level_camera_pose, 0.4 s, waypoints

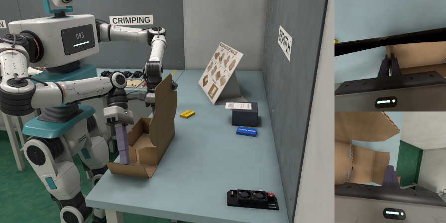R -157 478 769, 11 83 -54, -24 -51 -83, 0. L -66 529 1106, 0 100 0, -27 0 -96, 9. Base. Camera 564, -2 38 92, 100 5 0
R461619442511583446476449417000 L484632526500600500473500404009 B500500500

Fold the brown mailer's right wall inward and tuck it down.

R458629432516591461474465410000 L484634526500600500473500404000
